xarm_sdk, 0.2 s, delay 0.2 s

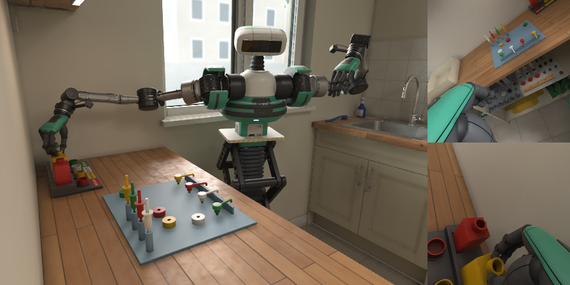R 165 -829 128, 2 -1 -100, 88 -48 2, 18, tips 16 31 124, 23 64 125, 6 64 125, -10 43 56, -22 42 51. L 298 236 337, 0 0 -100, -46 89 0, 96, tips 15 12 123, 21 -106 124, 4 -106 125, -13 -107 122, -28 -104 102. Base. Camera 1295 -510 438, -94 23 -26, 24 97 0
right.set_servo_cartesian([165.2, -829.0, 127.7, 179.0, -0.1, 61.1])
right.set_gripper_position(160)
right.move_thumb(15.7, 31.0, 123.8)
right.move_index(23.4, 64.1, 125.3)
right.move_middle(6.4, 64.0, 124.7)
right.move_ring(-9.9, 42.7, 56.2)
right.move_little(-21.8, 41.5, 51.0)
left.set_servo_cartesian([298.4, 235.9, 337.4, -179.9, -0.1, -152.5])
left.set_gripper_position(850)
left.move_thumb(15.1, 12.0, 123.1)
left.move_index(21.1, -105.7, 124.2)
left.move_middle(4.0, -106.2, 125.3)
left.move_ring(-12.5, -106.9, 121.5)
left.move_little(-28.1, -104.4, 102.2)
base.move(0.0, 0.0, 0.0)

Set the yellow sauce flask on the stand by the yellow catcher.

right.set_servo_cartesian([164.7, -830.4, 120.4, 179.0, -0.1, 61.1])
right.set_gripper_position(29)
right.move_thumb(17.2, 55.1, 114.7)
right.move_index(21.5, 49.9, 120.6)
right.move_middle(6.1, 52.3, 120.0)
right.move_ring(-10.0, 42.6, 56.1)
right.move_little(-21.1, 40.7, 51.6)
left.set_servo_cartesian([298.5, 236.0, 337.4, -179.9, -0.1, -152.4])
base.move(-0.1, -0.1, 0.0)
